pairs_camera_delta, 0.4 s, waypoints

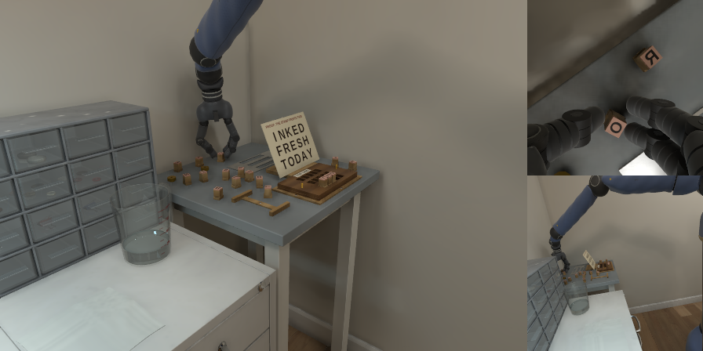R -142 -81 1248, 6 85 52, 97 -17 16, 20, tips 0 -22 177, 15 21 178, -15 21 178. Base. Camera 409, -1 -93 -36

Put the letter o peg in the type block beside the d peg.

position x=+1 y=+0 z=-2 grip=-1 thumb thumb_x=+0 thumb_y=+0 thumb_z=+0 index index_x=+0 index_y=+0 index_z=+0 middle middle_x=+0 middle_y=+0 middle_z=+0 | base forward=+0 left=+0 turn_left=+0.0
